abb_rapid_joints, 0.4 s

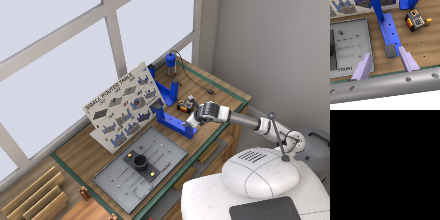R joints 63 95 -66 129 -91 78 27, 689 70 207, 49 29 -82, 64 -76 11, 60. Torso joints 617. Base. Camera -170 291 1392, 62 -8 -78, -17 -98 -4
MoveAbsJ [63.3,95.2,-65.6,129.1,-91.5,78.1,27.0], vmax, fine, tool0;
g_MoveTo 60.0;
Set_torso [617.2];
Set_base [0.0,0.0,0.0];

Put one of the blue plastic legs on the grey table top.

MoveAbsJ [69.2,88.4,-68.5,131.1,-94.1,73.8,15.1], vmax, fine, tool0;
Set_base [-0.1,0.0,0.0];
